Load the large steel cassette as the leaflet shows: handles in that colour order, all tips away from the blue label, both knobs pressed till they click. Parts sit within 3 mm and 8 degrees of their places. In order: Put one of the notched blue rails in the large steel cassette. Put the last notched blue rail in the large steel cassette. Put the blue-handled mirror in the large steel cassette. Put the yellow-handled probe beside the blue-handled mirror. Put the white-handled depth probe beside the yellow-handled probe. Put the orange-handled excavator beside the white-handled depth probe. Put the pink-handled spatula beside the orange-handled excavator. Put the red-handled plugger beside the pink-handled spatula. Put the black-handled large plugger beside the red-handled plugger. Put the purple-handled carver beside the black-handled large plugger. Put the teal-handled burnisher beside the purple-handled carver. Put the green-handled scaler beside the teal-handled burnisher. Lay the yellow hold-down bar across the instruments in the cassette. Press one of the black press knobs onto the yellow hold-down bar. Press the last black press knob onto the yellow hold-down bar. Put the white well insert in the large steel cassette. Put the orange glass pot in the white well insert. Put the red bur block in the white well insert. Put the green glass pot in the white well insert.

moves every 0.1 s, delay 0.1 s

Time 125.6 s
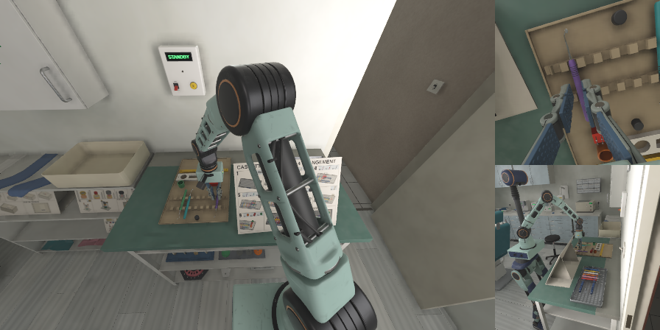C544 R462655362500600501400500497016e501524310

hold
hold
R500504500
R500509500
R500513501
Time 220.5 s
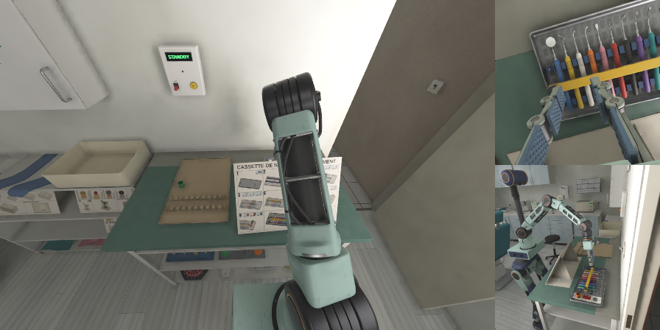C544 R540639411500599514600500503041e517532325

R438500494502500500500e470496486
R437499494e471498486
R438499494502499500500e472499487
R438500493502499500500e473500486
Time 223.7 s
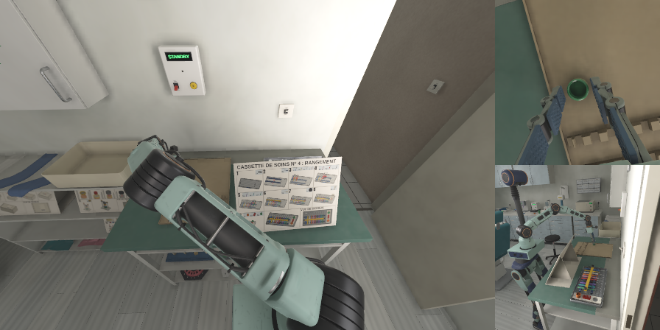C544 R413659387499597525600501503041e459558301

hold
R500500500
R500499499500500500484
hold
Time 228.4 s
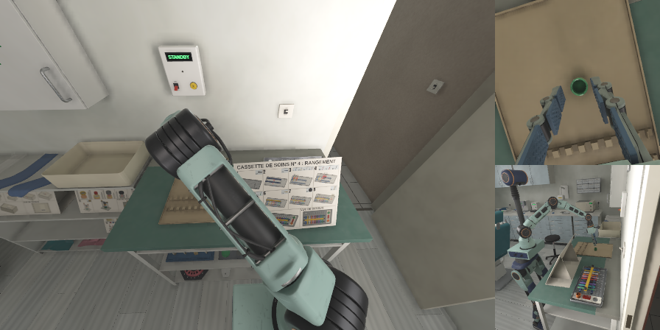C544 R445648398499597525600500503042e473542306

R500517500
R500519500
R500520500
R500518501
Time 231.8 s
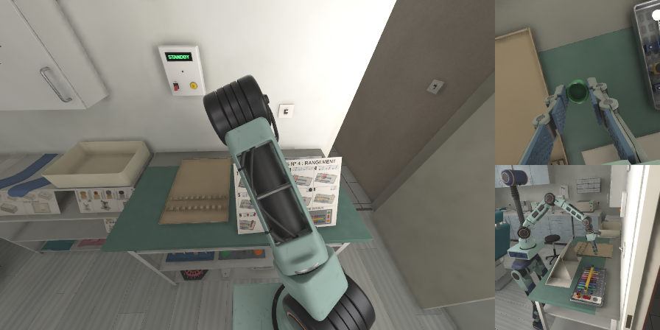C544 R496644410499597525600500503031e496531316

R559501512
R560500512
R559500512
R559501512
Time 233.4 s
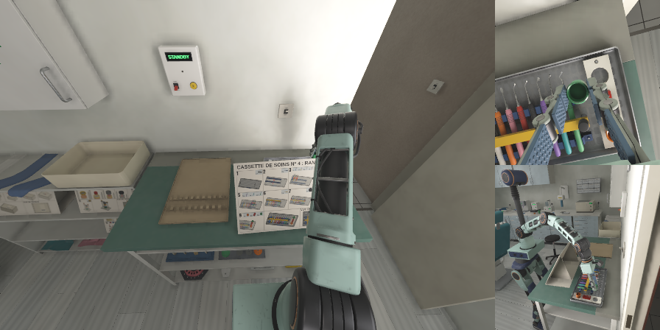C544 R600649429499597525600500503031e559562338

R514518504
R505516502
R500509501
hold
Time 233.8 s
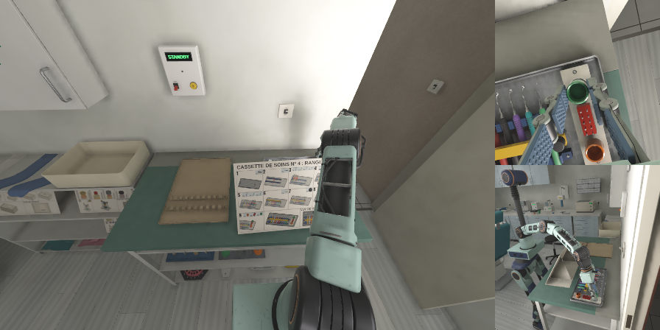C544 R605656431499597525600500503031e562568339

R500499500
hold
hold
R500502500
R500504500500501500500
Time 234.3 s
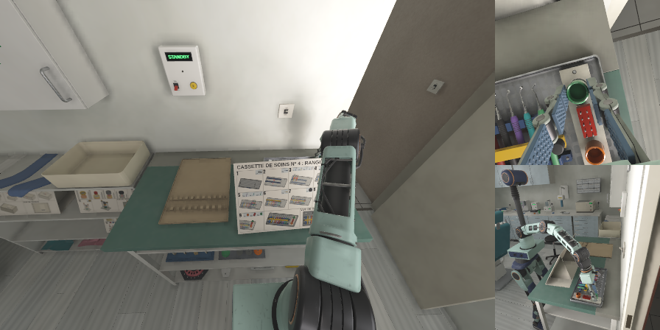C544 R605656431499597526600500503031e562568339

R500506500
R500506500
R500506500
R500506500
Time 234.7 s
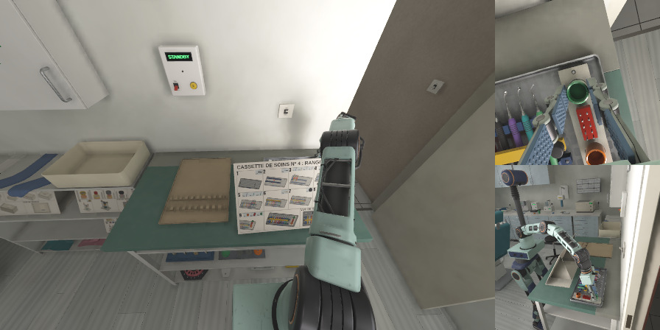C544 R605659431499597526600500502031e562569340

R500506500
R500505500
R500503500
hold
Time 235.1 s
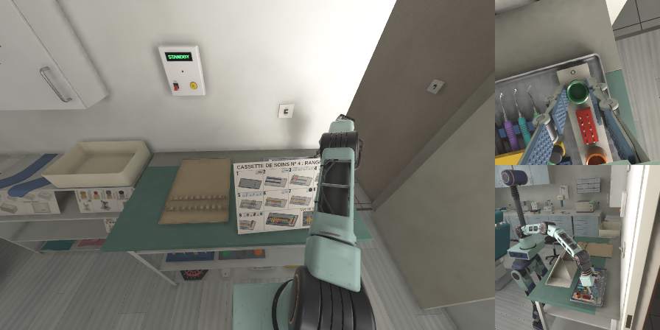C544 R605661431499597526600500502031e562570340

hold
R500500500500500500511
hold
hold
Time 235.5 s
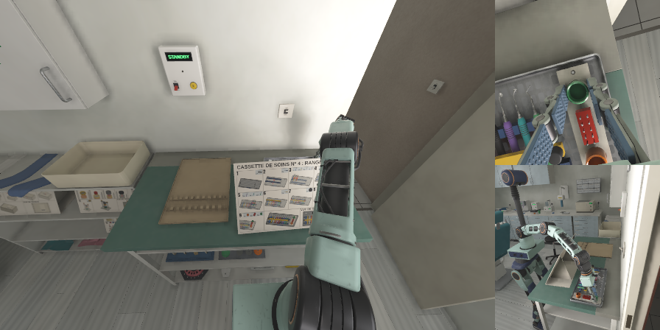C544 R605661431499597526600500502035e562570340

hold
hold
R500494500
R500487500
R500476499
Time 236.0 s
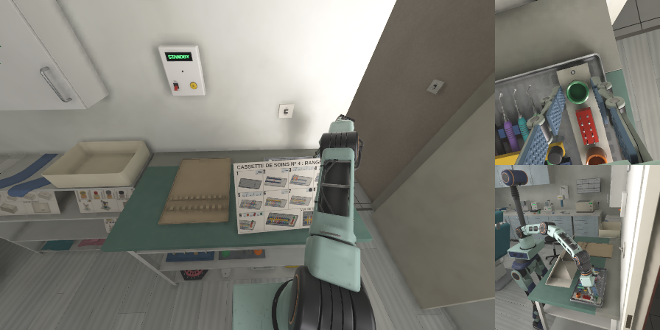C544 R605659431499597526600500502042e562569339

R500468499
R499461498e494482496
R498458496500500500540
R496457492500500500540
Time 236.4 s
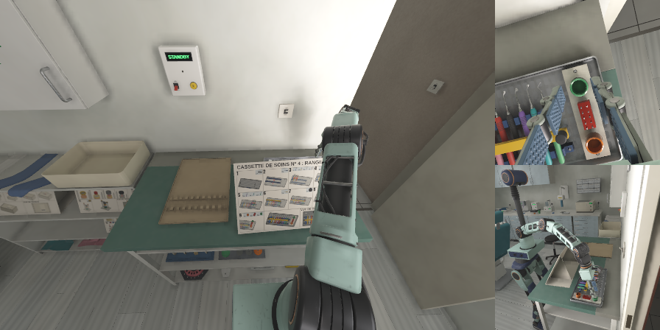C544 R605645430500597526600500502042e560560337

R496458488499500500540
R494461483499500500540
R491465479500500500529
R490472476
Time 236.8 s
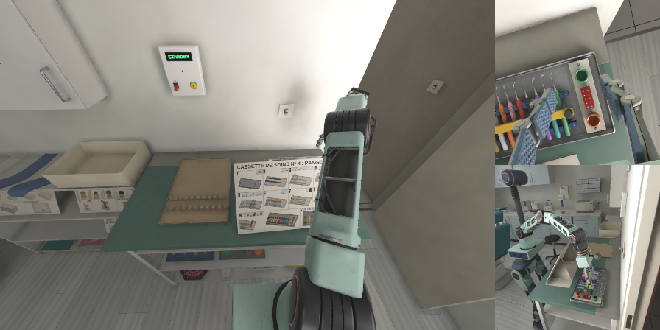C544 R603629425500597526600500502074e557550334

R491479477
R493488482499500501500
R494492487
R497496493
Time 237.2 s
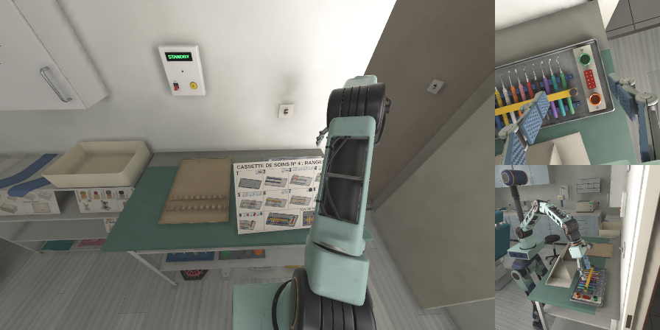C544 R599619416499596526600500502089e551534325

R499499498
hold
hold
hold
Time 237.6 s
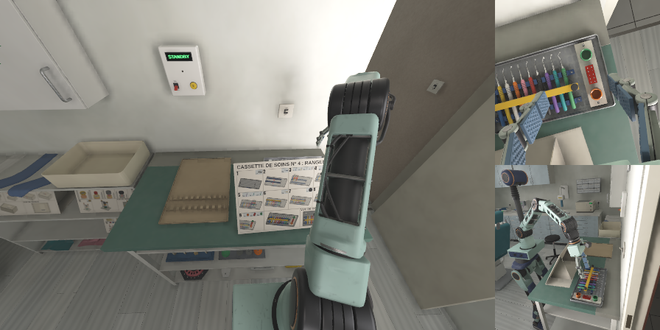C544 R599619414499597526600500502089e550534325

hold
hold
hold
hold
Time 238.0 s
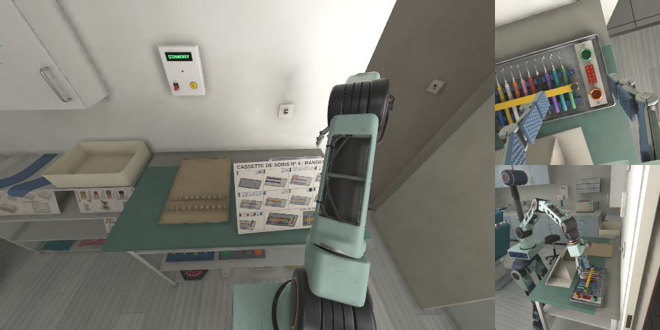C544 R599619414499597526600500502089e550534325

hold
hold
hold
hold
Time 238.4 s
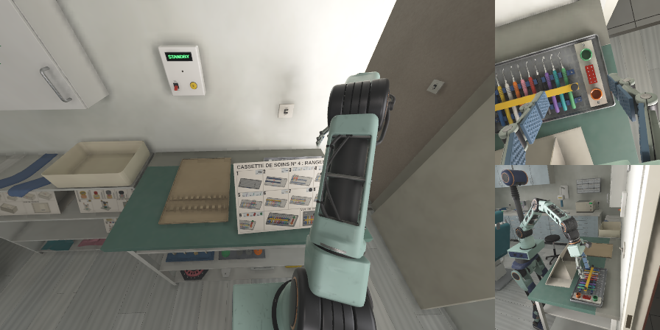C544 R599619414499597526600500502089e550534325

done
